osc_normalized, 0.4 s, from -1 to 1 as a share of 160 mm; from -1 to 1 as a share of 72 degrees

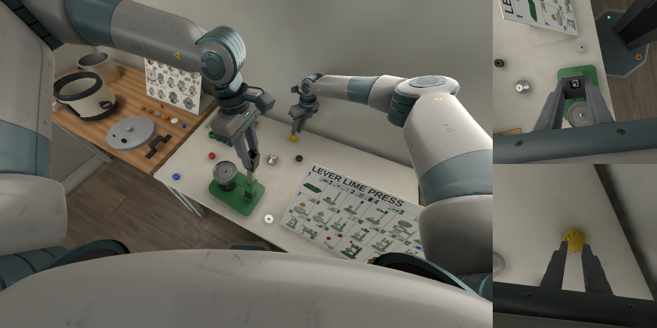R 743 -234 65, 0 0 -100, 44 -90 0, 25. L 387 0 318, -13 -22 -97, -86 51 0, 31. Base. Camera 126 2 705, 53 2 -85, 4 -100 0

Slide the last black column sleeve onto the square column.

[0.001, 0.003, -0.001, 0.000, 0.000, 0.000, -0.15, 0.002, -0.003, -0.227, 0.000, 0.000, 0.000, 0.67, 0.000, 0.000, 0.000]
